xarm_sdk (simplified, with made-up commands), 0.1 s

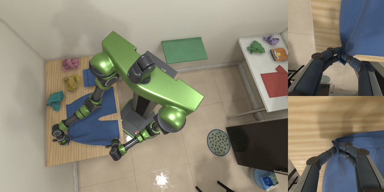R 616 -316 51, -1 0 -100, -67 -74 0, 0, tips 0 -5 145, 12 12 146, -12 13 146. L 382 48 72, 0 0 -100, -68 -73 0, 0, tips 0 19 143, 12 5 144, -12 4 143. Base. Camera 294 127 1524, -28 -11 -95, -61 79 9
right.set_servo_cartesian([616.0, -315.6, 51.4, 179.9, 0.4, -42.2])
right.set_gripper_position(3)
right.move_thumb(0.0, -5.1, 145.3)
right.move_index(11.5, 12.0, 145.7)
right.move_middle(-11.5, 12.7, 146.3)
left.set_servo_cartesian([382.3, 47.5, 72.2, -179.9, 0.0, -42.8])
left.set_gripper_position(0)
left.move_thumb(0.0, 18.9, 142.7)
left.move_index(11.5, 4.6, 144.4)
left.move_middle(-11.5, 4.1, 143.2)
base.move(0.0, 0.0, 0.0)

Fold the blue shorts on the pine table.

right.set_servo_cartesian([615.7, -315.5, 51.8, 180.2, 0.3, -42.2])
right.set_gripper_position(0)
right.move_thumb(0.0, 26.3, 123.5)
right.move_index(11.5, -12.2, 133.8)
right.move_middle(-11.5, -12.7, 134.0)
left.set_servo_cartesian([381.6, 46.6, 74.2, -179.6, -0.1, -42.8])
left.move_thumb(0.0, -6.1, 130.8)
left.move_index(11.5, 24.1, 132.0)
left.move_middle(-11.5, 20.3, 133.2)
base.move(0.2, 0.0, 0.0)
